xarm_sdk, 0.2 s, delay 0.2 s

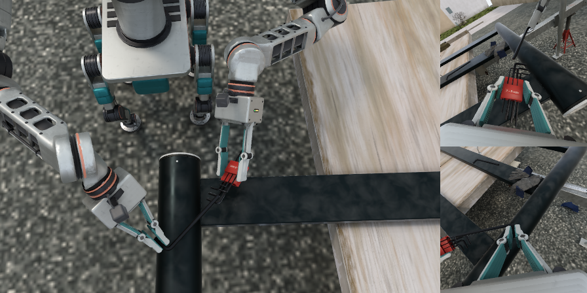R 849 53 191, 48 42 -77, 67 -74 1, 8. L 694 230 151, 83 -20 -52, -48 -72 -50, 48. Camera 1015 174 1071, -39 4 -92, 11 99 -1
right.set_servo_cartesian([849.0, 53.2, 190.9, 179.2, -39.5, 42.7])
right.set_gripper_position(47)
left.set_servo_cartesian([694.1, 230.4, 151.1, -135.9, -43.7, -67.9])
left.set_gripper_position(281)

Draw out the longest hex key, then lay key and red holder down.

right.set_servo_cartesian([807.5, 125.0, 154.8, 179.3, -43.5, 39.8])
right.set_gripper_position(0)
left.set_servo_cartesian([716.5, 326.1, 131.6, -154.2, -50.6, -40.8])
left.set_gripper_position(224)
